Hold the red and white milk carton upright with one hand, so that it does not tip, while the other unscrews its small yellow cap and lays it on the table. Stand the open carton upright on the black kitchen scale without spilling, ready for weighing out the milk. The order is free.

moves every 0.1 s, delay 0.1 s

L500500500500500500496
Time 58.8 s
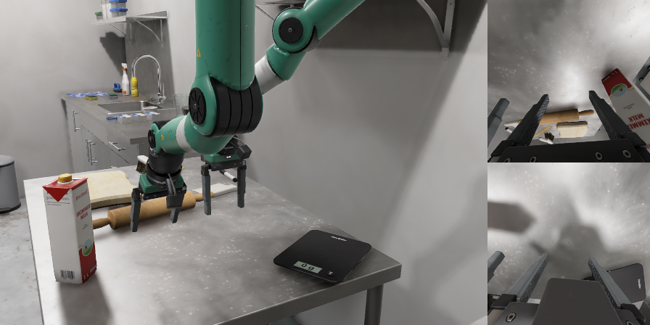C515 R489596497500600500585500552080e528492478 L451595474475588541414500448080e495517400

R499501502501500501500 L500501504499501500500
R497503506502499503500 L500502512498504500500
R493507512504497508500e516516497 L500503526497508501500
R491510519507496512500e528527494 L501504541496513501500
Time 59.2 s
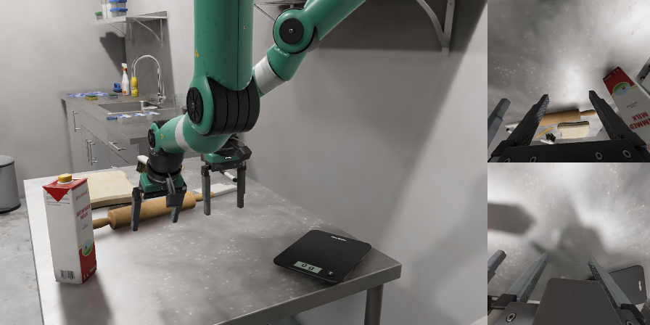C515 R488597498496600502585502553080e530493478 L451596477477588540412499452077e493517404

R491509523509495515500e536533490 L504502554494517502496
R492505525511494517500e538532488 L506498560493519502500
R494499525513494517500 L510491561493520502496
R498495524514494517500 L514487559494520502500
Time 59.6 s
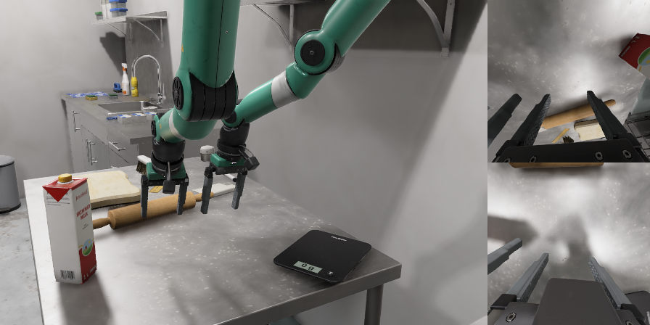C515 R485599506479597512580510559080e539502475 L452596495482591538405494470069e487515418

R501489523515495516500 L519482556494520502496
R504483521515495516500 L522478554494520502500
R507476519516495515500 L526473551494520502496
R510471517517496514500 L528469547494520502500
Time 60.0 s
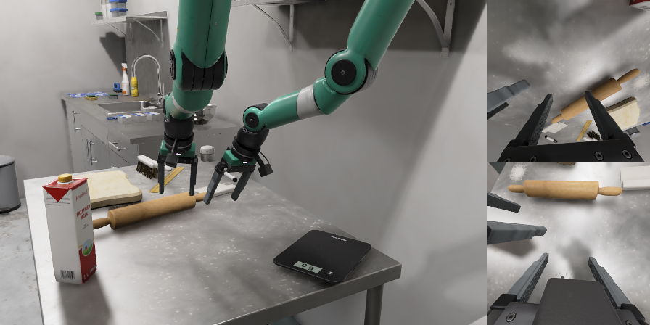C515 R486595514459587526573514566080e554511469 L459590515489593535401490495061e482506440

R513465515518496513500 L532466542494519502496
R515460513518497513500 L533463538494519502500
R518455511519497513500 L536460533494519502496
R520451508519498512500 L537458528495519501500e513451539
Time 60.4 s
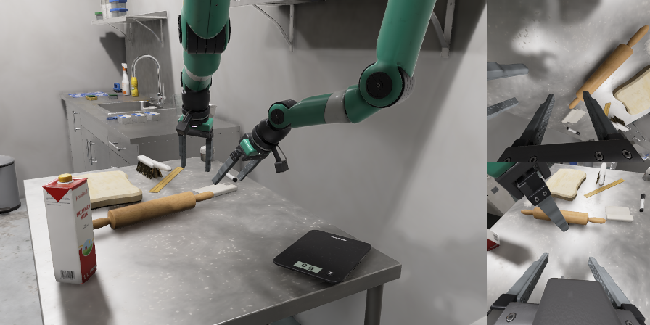C515 R491582519444572541568511573080e569516461 L470577531494595530403487520053e483491458

R521450505519498510500 L537459521495517501500e514446534
R520451504517499509500 L534461516496515501500e514449528
R516460503514499507500 L527468510497512501500e513461520
R511471501509500505500 L519478505497509501500e509476510
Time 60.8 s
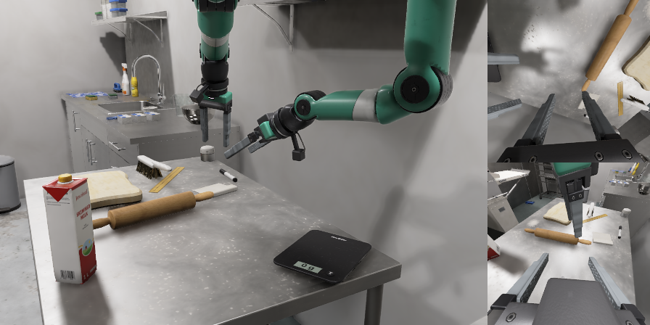C515 R499563521435552555565502576080e585517449 L484561539498597525410487543053e489469472

R506484500505500503500 L510488502e505488505
L504495501499502500500e502495502
L501498500e500497501
hold
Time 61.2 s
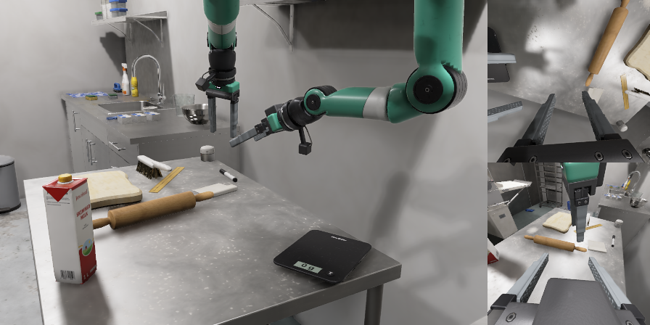C515 R501559521433548557565500576080e587517447 L487558540499597523413488547053e490466474

hold
hold
B500502504
B501507514
B503513529
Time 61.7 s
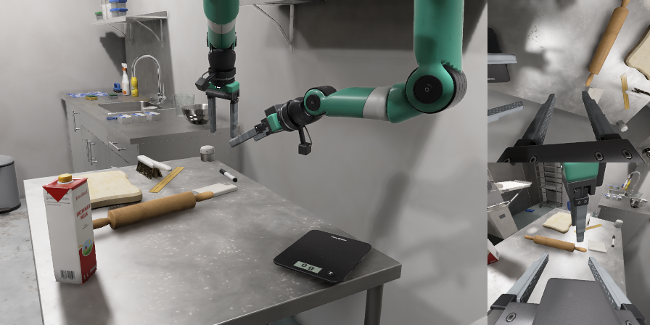C515 R500559521433548557565500576080e587517447 L486558540499597523412488547053e490466474

B504520544
B504526556
B504531566
B505534573
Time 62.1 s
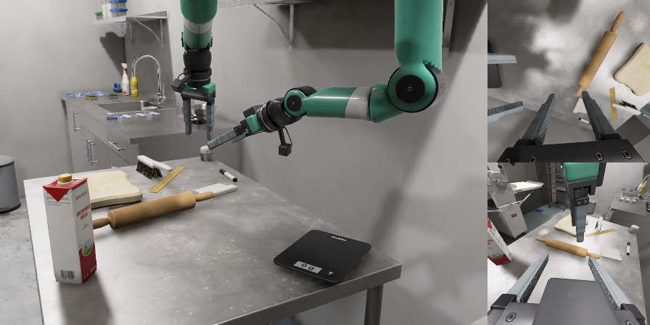C515 R483559514427548549556500583080e577517450 L467558530496597523408488536053e478466465

B505536578
B505537579
B505536576
B505534571
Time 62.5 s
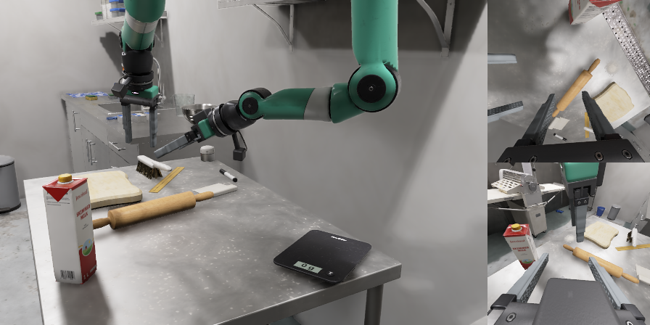C515 R453559494419548532537500593080e559517452 L433558507491597522402488516053e458466445

B504530563
B503524553
B503518540
B502512526
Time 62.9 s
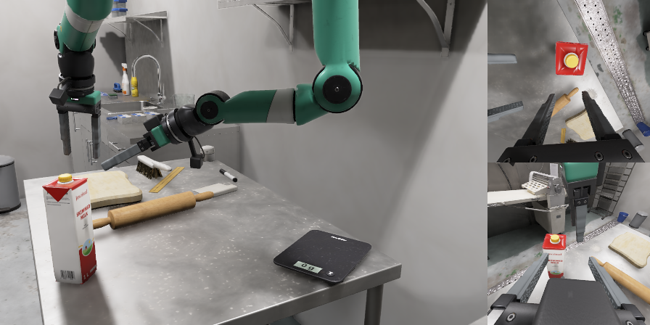C515 R430559471414548517519500598080e542517450 L409558481488597520401488498053e445466425

B501505512
hold
hold
hold
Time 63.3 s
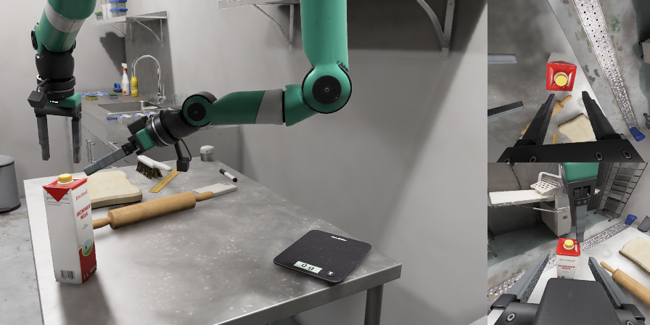C515 R426559465413548513514500599080e538517449 L404558474487597519401488493053e442466420

hold
R495505501 L500500500497520504500
R490511501 L500500500495540508500
R480520502 L500500500493554511500
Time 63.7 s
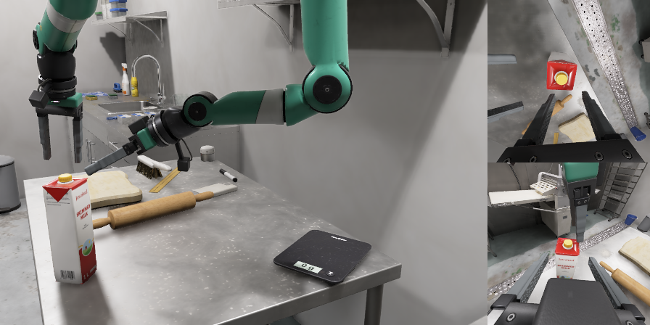C515 R425559466413548513515500599080e538517449 L404558474487597519401487498053e442466420

R475527502 L500500500492557511500
R470531503 L500500500492557511500
R469533503 L500500500492557511500
R469533504 L500500500492557511500
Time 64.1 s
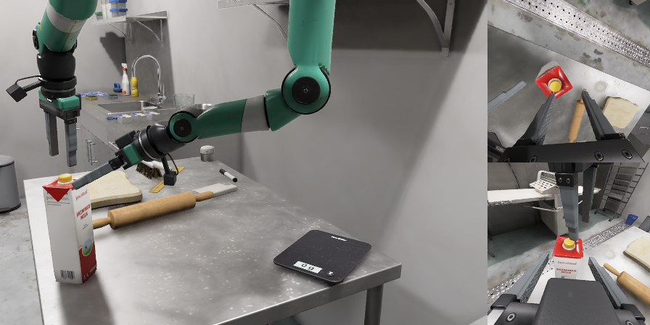C515 R417568466413548513515500599080e528517451 L404558474487597519425478563053e442466420

R470532504 L500500500492558512500
R475529504 L500500500492558511500
R479524503 L500499500493557511500
R486518502500500499500 L500500500493557511500
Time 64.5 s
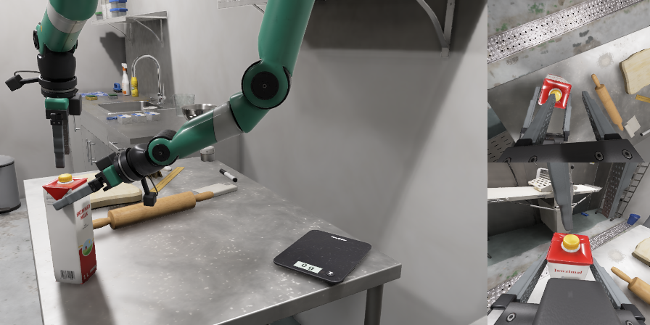C515 R406579468413547512514500599080e510515453 L404558474486597519489480597053e442466420

R492512501500500499496 L500500500493554511500
R497506501 L500504497494539508500
R499503500500500499496 L502508494496522504500
L503513490497510501500
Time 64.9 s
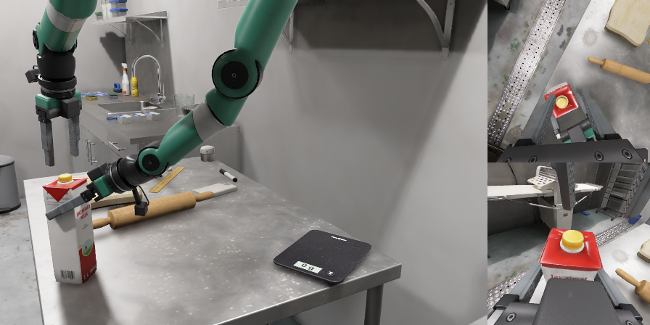C515 R402584468413548512514500599076e498511455 L404558474486597519552491585053e442465420

R500501500500500500496 L504517488497507500500
L505518488498506500500
R501500500500500500496 L505516490498506500500
L504511493499505500500
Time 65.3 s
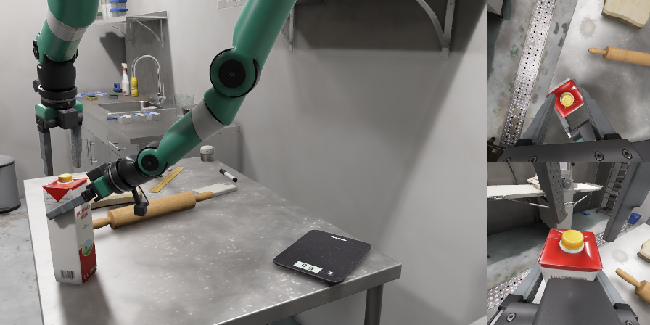C515 R402584468413548512514500599070e497511455 L405564470488598517562494578053e442469419

R500500500500500499496 L503507496
R500500500 L501504498
R500500500500500500496 L501502499499501500500
hold
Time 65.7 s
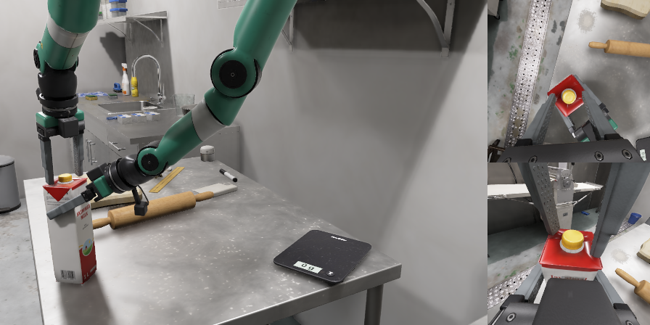C515 R402584469413548512514500599067e498511455 L407567468488598517566495575053e443470418

hold
hold
L500500500500500500460
L500500500500500500460
